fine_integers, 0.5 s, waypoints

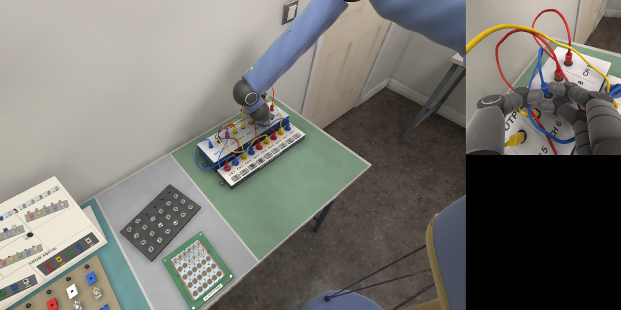R 592 -749 98, 9 -68 -73, -96 14 -26, 0, tips 0 -11 160, 15 16 163, -15 0 157. Base. Camera 494 119 921, 15 -60 -79, -98 -20 -4
59195,-74850,9815,16095,-20643,8987,0,0,-1084,16002,1517,1624,16330,-1517,-24,15722,0,0,0

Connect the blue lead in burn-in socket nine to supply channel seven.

59146,-74203,9697,16122,-20346,8662,0,0,1120,14303,1517,-874,14833,-1517,-972,15072,-3,0,-3
